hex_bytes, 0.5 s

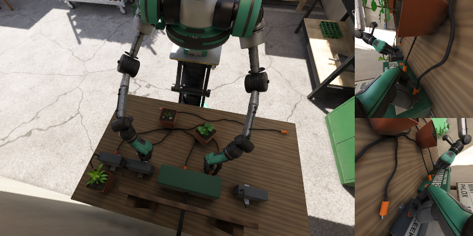R -190 786 226, -17 85 -50, 98 16 -7, 0, tips 14 41 124, 18 52 126, 6 44 68, -10 42 60, -22 40 55. L 126 792 155, -16 73 -66, 94 -10 -34, 4, tips 17 -32 124, 16 -57 124, 7 -45 63, -10 -43 56, -22 -42 51. Base. Camera 837, -3 86 50, 100 3 0

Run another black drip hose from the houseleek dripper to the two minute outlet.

800800800800800800FFF80080080080281080B8008008008008008008008008008A97F679576B733784E8A8388CF8367E574D8368008008008008008008008008008087FF7FC
